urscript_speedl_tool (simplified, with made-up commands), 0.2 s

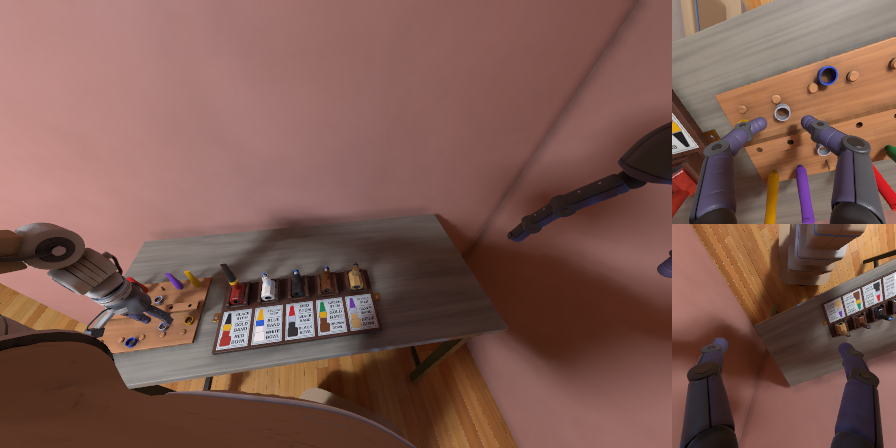R 297 203 162, 0 100 0, -94 0 34, 126, tips 0 -74 146, 0 74 147. L -473 598 234, 0 100 0, -99 0 13, 39, tips 0 28 146, 0 -28 147. Base. Head 20 45. Camera 651, 0 71 70, 100 0 0

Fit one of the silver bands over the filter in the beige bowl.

right: speedl(in_tool([0.000, 0.000, 0.000, 0.00, 0.00, 0.00]), a=5)
right: rq_move(0)
right: set_thumb([0.000, 0.000, 0.000])
right: set_index([0.000, 0.000, 0.000])
left: speedl(in_tool([0.001, -0.002, 0.056, 0.00, 0.00, 0.00]), a=5)
left: rq_move(194)
left: set_thumb([0.000, -0.010, 0.000])
left: set_index([0.000, 0.012, 0.000])
set_base([0.000, 0.000, 0.00])
set_head([0.00, 0.00])
